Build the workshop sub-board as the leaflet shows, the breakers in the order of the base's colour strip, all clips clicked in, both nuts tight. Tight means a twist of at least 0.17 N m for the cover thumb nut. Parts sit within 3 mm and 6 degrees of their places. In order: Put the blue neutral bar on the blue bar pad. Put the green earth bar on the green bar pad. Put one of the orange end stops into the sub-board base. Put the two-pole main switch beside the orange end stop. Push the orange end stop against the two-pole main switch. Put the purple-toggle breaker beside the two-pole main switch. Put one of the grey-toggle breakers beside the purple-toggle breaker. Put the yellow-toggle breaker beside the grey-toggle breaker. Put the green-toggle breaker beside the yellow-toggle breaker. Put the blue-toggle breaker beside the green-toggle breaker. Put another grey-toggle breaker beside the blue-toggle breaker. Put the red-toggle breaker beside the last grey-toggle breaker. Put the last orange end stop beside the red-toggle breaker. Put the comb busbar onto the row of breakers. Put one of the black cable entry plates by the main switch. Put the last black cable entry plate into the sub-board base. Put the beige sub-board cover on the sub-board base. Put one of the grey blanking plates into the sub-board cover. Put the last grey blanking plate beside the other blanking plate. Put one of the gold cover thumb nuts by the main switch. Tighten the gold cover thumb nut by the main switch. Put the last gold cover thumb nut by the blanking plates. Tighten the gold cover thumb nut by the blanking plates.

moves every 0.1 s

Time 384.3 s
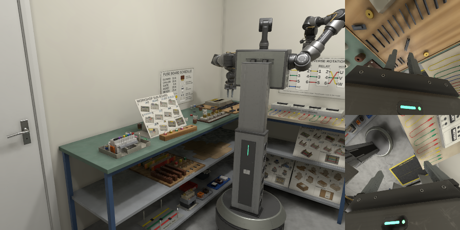C514 R767526783500600500584500553110e783455722 L643624910500600500600500504030e602530872

hold
hold
hold
hold
L505505498
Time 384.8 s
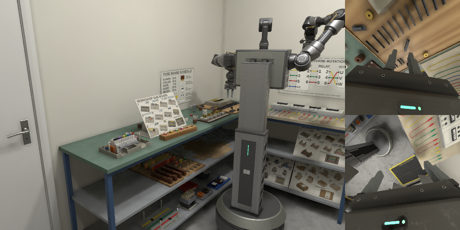C514 R767526783500600500584500553110e783455722 L643624910500600500600500504030e602530872

L510511495
L514524494
L514534494500501500500
L509539496e517521498
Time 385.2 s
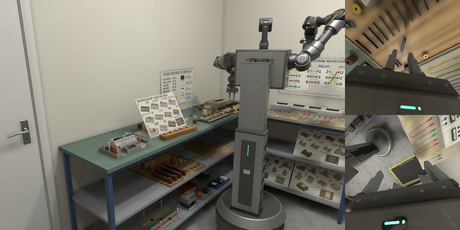C514 R767526783500600500585500553110e783455722 L648635908500600500600500503030e607535872

L503536498
L500526500
L499517499
L500508500
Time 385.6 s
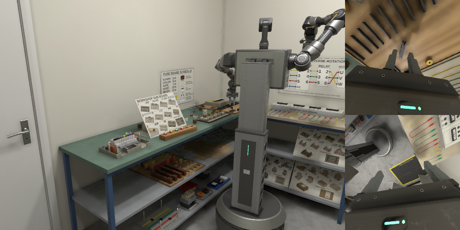C514 R767526783500600500584500553110e783455722 L648644908500600500600500503030e611542871

hold
hold
hold
hold
L500506500
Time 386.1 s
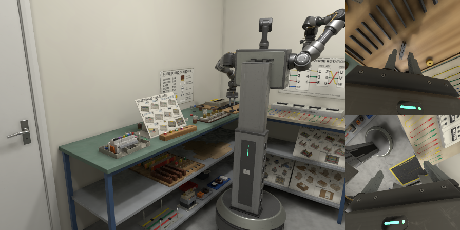C514 R767526783500600500584500553110e783455722 L648645908500600500600500503030e611542871

L500512499
L500516499
L501513500
L501508500
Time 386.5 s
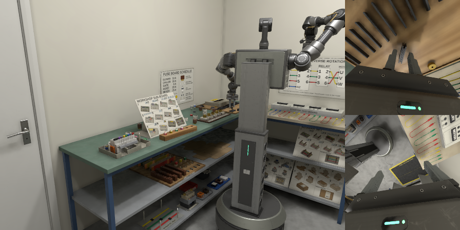C514 R767526783500600500585500553110e783455722 L648650908500600500600500503030e613546870

hold
hold
L499499500500500500470
hold
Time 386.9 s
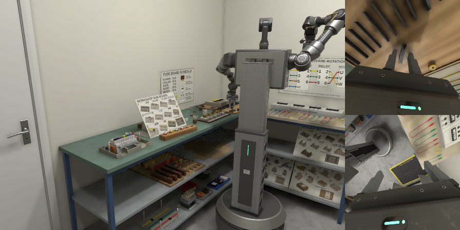C514 R767526783500600500585500553110e783455722 L648650907500600500600500503030e614546870

L500500500
hold
hold
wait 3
L500492499
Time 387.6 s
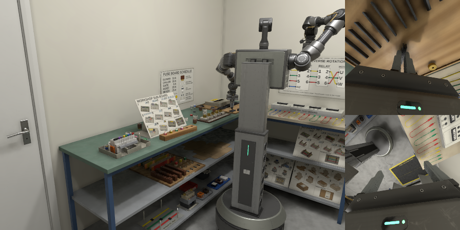C514 R767526783500600500584500553110e783455722 L648650908500600500600500503008e614546870

L500482499501499500500
L499467500
L500456500
L499447500
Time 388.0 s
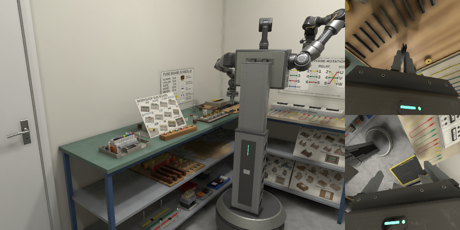C514 R767526783500600500585500553110e783455722 L648639908500600501600500504008e609539871

L497445498499499500500
L486448492499492500500
L474455485499484500500e460472497
L462464479500478500500e451471492
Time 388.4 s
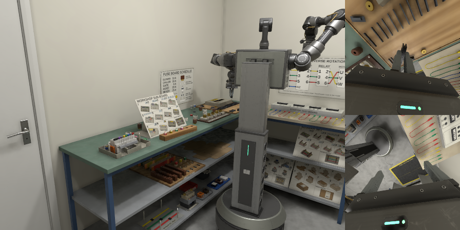C514 R767526783500600500585501553110e783455722 L644619905500600501599500514008e597527872

L456470476500475500500e448475488
Re500500500 L454473475499473500500e449477485
L456474475499473500500e454477483
L461475478499475500500e458479482
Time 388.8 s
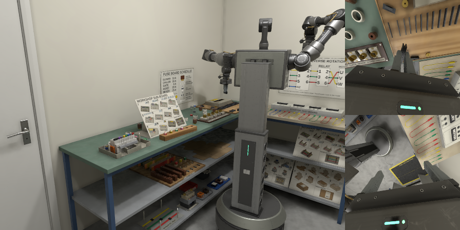C514 R766526783500600500584500553110e783455722 L626607896500600501588499547008e577517866

L467481480499479500500e465489483
L477486487499485500500
L485492492499491501500
L492496496
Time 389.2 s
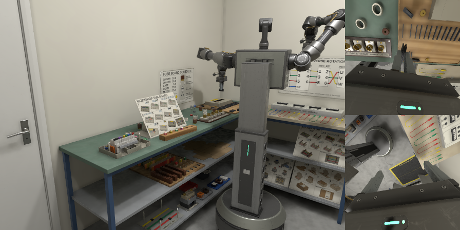C514 R767526783500600500585500553110e783455722 L616602890500600500576500565008e566514861

L498499499500499500500
hold
hold
hold
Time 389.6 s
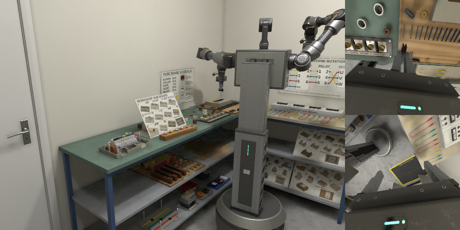C514 R767526783500600500585500553110e783455722 L615601889500600500575500566008e566514860

B499500501
B494500502
B488500505
B481500508
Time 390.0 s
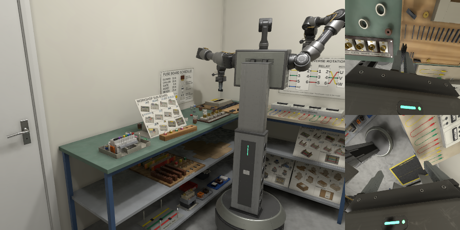C514 R765526782500600499584501554110e782455720 L613602887500600500575500566008e564514858

B474500512
B468499515
B462499517
B457499518
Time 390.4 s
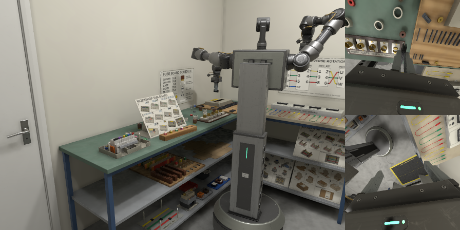C514 R757526775500600500582500557110e776455714 L601601875500600500572500569008e553514844

B450499518
B446499521
L499498497 B441499523
B437498524
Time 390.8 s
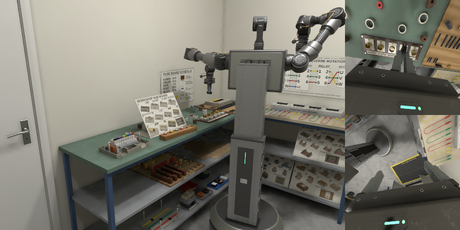C514 R741526760500600499578501562110e766455702 L579601849500600500568500574008e535514819

R498499498 B433498526
B430498526
B427498527
L500499499 B426498528
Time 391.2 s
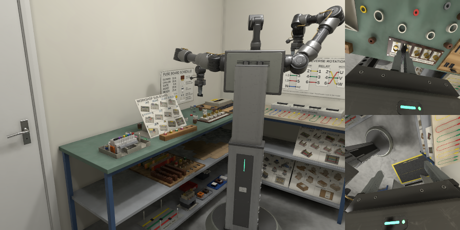C514 R723526741500600500573500568110e753455686 L555601817500600500562500579008e514514784

B424498528
B423498529
B424498529
B423498529
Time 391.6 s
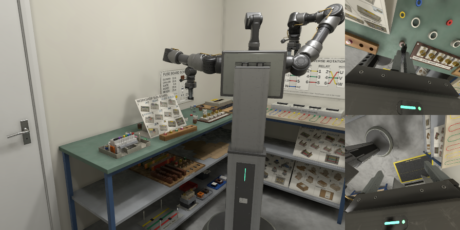C514 R707526719500600500567500574110e741455667 L532601780500600500555499584008e495514744

B423498529
B426498529
B428498528
B430498526
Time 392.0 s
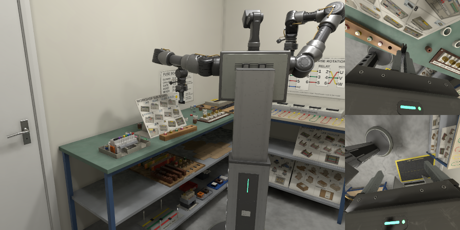C514 R694526699500600500561500579110e730455647 L515601748500600500548499588008e478514703

B434498525
B437498523
B441498522
B445499519
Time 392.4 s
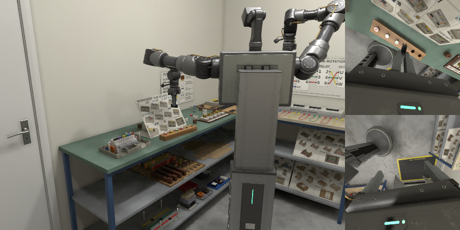C514 R682526679500600500556500583110e723455630 L501601714500600501542499591008e467514668

B451499518
R502501501 L502500502 B456499516
B462499515
L501501502 B468499511
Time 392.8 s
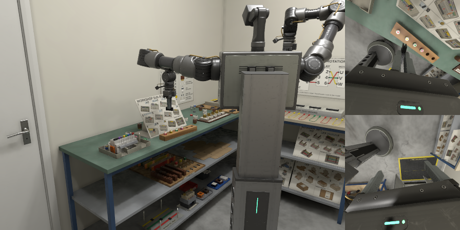C514 R676526663500600500551500586110e718455617 L493601690500600501537499593008e461514642

B474499509
B481499507
B487500504
hold
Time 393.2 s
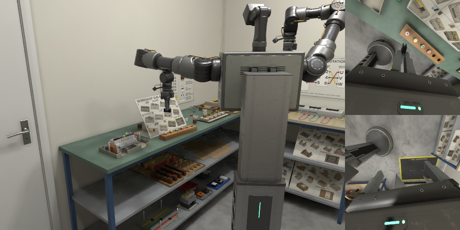C514 R673526656500600500550500587110e717455610 L489601679500600501535499593008e459514631

hold
hold
R500500502
hold
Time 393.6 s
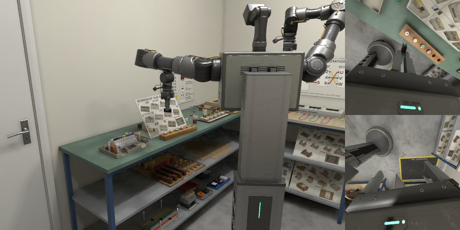C514 R673526657500600499550501587110e717455610 L490601680500600500535500594008e459514631

hold
hold
hold
hold
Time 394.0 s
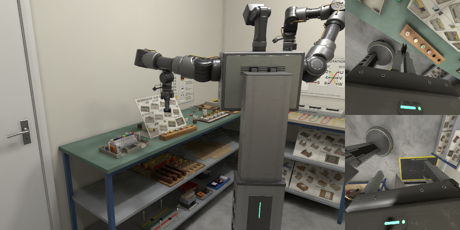C514 R673526657500600500549500587110e716455610 L489601679500600500535500594008e459514630

L495503496500497500500
L489507488500494500500
L478514477500488500500
L471519469500484500500
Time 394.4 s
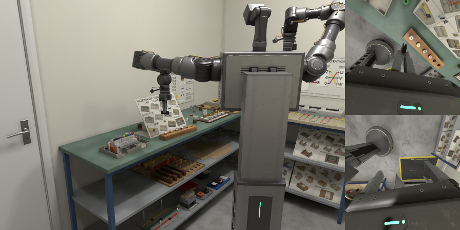C514 R673526657500600500549500587110e716455610 L484605674500600500525500597008e456516626

L465522463500480500500
L465522463500480500500
L465523463500479500500
L464522463500479500500
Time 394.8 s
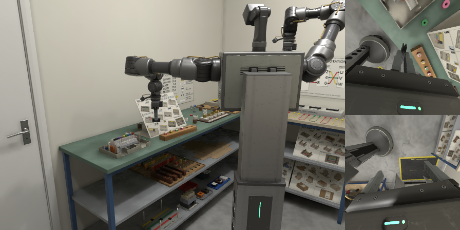C514 R673526657500600500549500587110e716455610 L470614659500600500497500600008e448523610

L463519461499479500500
L463516461500479500500
L462513460500478500500
L462510460500478500500
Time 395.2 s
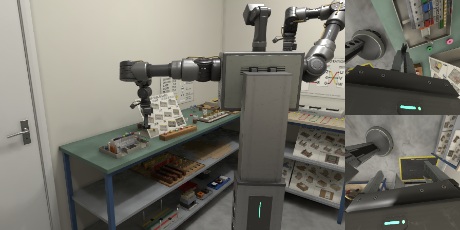C514 R673526657500600500549500587110e716455610 L455620644500600500467500595008e444528591

L461505460500478500500
L462502459500478501500
L461500459500478501500e500500460
L461500459499478500500e502494465
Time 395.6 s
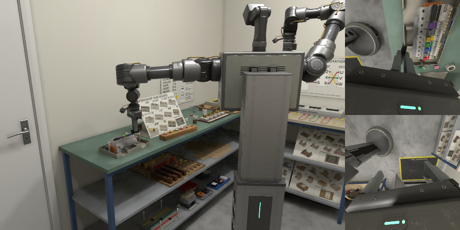C514 R673526657500600500549500587110e716455610 L439621628500600500441500581008e443530574

L465500464499480500500
L471500470500483500500
L479500479500488501500e502495484
L487500486500492501500e500494492
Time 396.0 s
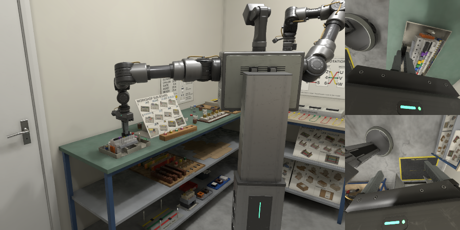C514 R673526657500600500549500587110e716455610 L428621617500600500425500566008e444528564

L494500494e500495498
hold
hold
hold
hold
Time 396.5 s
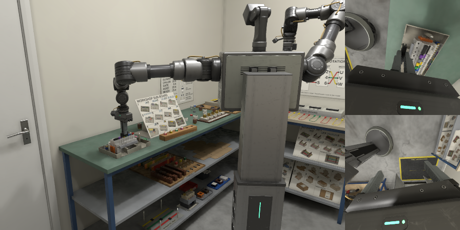C514 R673526657500600500549500587110e716455610 L427621616500600500424500565008e444527564

L499505499
L497511498
L496522498500499500500
L496531499
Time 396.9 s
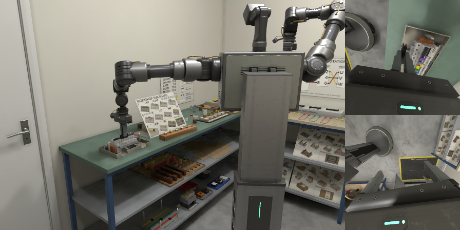C514 R673526657500600500549500587110e716455610 L426626615500600500424500565008e444527565

L498535500
L499533499
L500527500
L501522500
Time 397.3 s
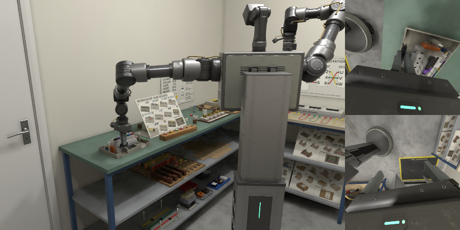C514 R673526657500600500549500587110e716455610 L426639615500600500423500564008e443529572

L501515499
L500510499
L500505500
hold
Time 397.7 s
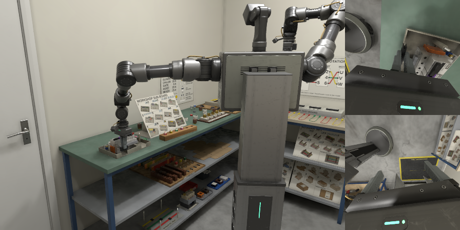C514 R673526657500600500549500587110e716455610 L426644615500600500423500564008e443529575

hold
hold
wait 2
L500500499497500503500e499496508
L500500498493500505500
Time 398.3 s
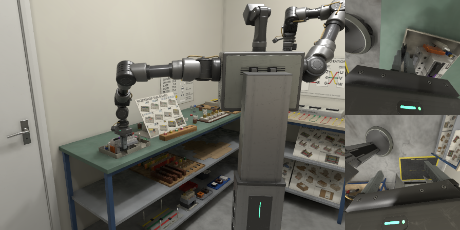C514 R673526657500600500549500587110e716455610 L426644615497600498423500564008e443529576

L500502498493500505500
L500503500495500504500
L501504500
L502504501
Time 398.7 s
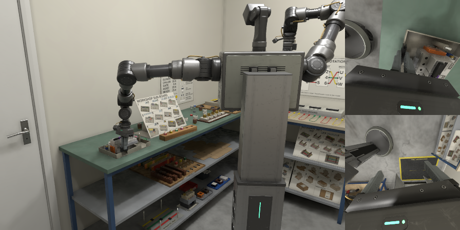C514 R673526657500600500549500587110e716455610 L426645615493599491423500564008e443529582

L501503501503500498500
L500504500506500495500
L500505499507500494500
L500505499506500495500
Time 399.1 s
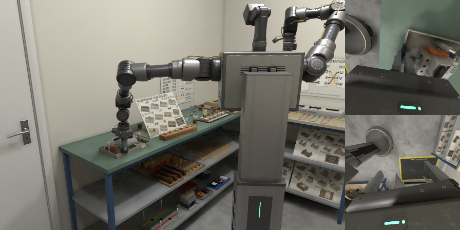C514 R673526657500600500549500587110e716455610 L426647615499600498423500564008e443529580

hold
L500501500
hold
hold
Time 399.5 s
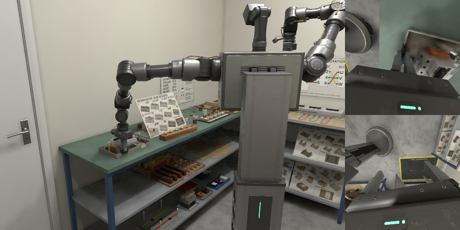C514 R673526657500600500549500587110e716455610 L426647615500600500423500564008e443529579

hold
L500504500
L500509500
L500512499
L500511500
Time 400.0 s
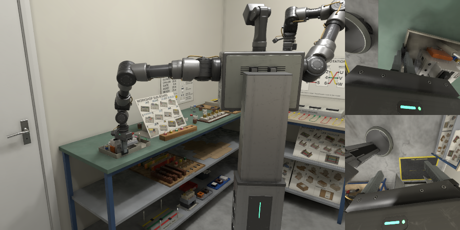C514 R673526657500600500549500587110e716455610 L426650615500600500423500564008e443530582

L500507500
hold
hold
hold
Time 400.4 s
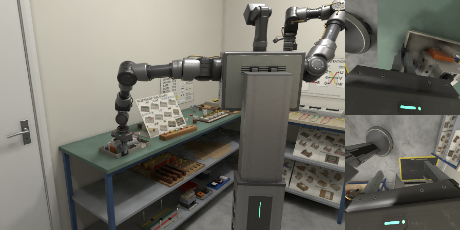C514 R673526656500600500549500587110e716455610 L426651615500600501423499564008e443530583

hold
L500502500500500500513
L500499500
L500491500
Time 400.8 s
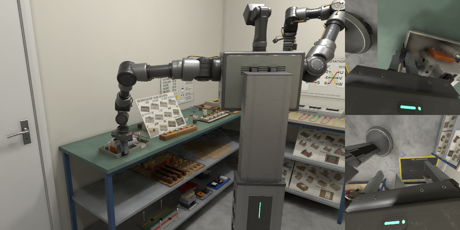C514 R673526657500600500549500587110e716455610 L426651615500600501423500564022e443530583

L500480500
L501465499
L502454500500500500508
L504446504
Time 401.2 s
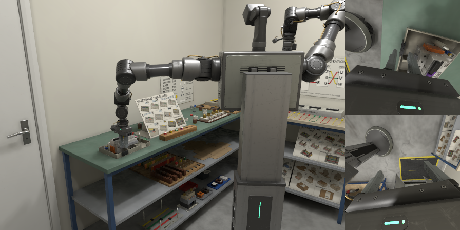C514 R673526657500600500549500587110e716455610 L426639615500600501423499564029e443527573

L509448509500499499500
L521464523500498499500
L533484536500496500500
L541497545499495500500
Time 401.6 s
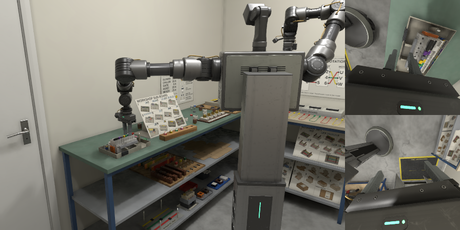C514 R673526656500600500549500587110e716455610 L433624622500600501421499562029e443524570

L542500546499495500500
L542500545500495499500
L542499544500495500500
L542499543500495500500
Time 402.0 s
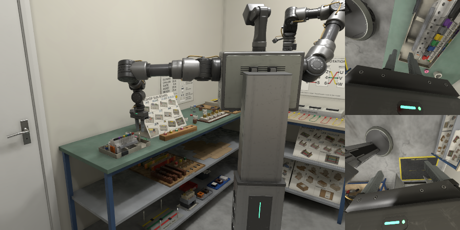C514 R673526657500600500549500587110e716455610 L448624638500600501418500557029e443527586

L542500544500496500500
L542501545500495499500
L542500545500495500500
L542500545500495500500
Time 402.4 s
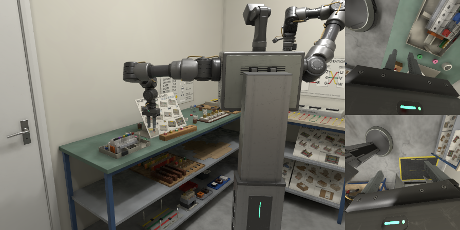C514 R673526657500600500549500587110e716455610 L466624657500600500414500550029e447531606

L542500544500496500500
L542500543500495500500e523504551
L541499543500495500500e525502548
L541499544500495500500e529504549
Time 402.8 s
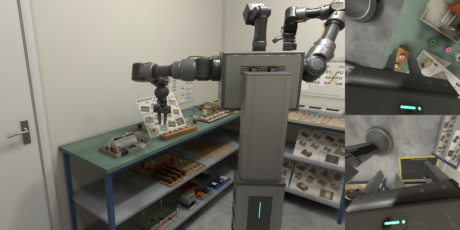C514 R673526657500600500549500587110e716455611 L483624675500600500410500545029e456533626

L541500544500496500500e532505547
L542500544500496500500e536501546
L542500544500495500500e540497546
L542500544500495500500e543496543
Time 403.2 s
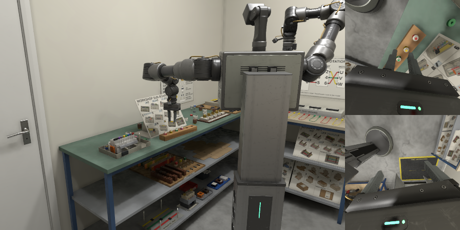C514 R673526657500600500549500587110e716454611 L499624692500600500408500539029e470533645

L541500543501495500500e544497540
L539499541501496500500e545493535
L535500537500496500500
L526499528500497500500
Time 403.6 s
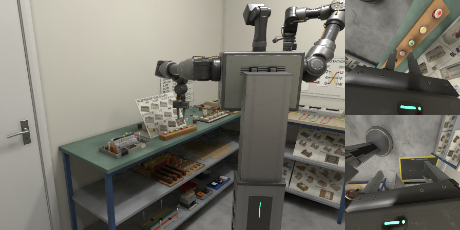C514 R673526657500600500549500587110e716455610 L513624706500600500406500534029e488532659

L517500517
L507500508501499500500
hold
hold
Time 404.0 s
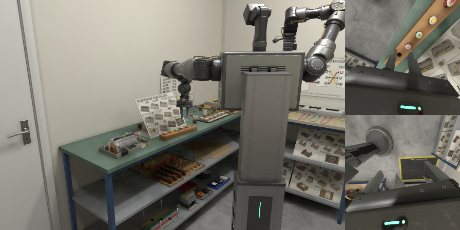C514 R673526657500600500549500587110e716455610 L519624713500600500405500531029e494532663

hold
hold
B501500499
B506500497
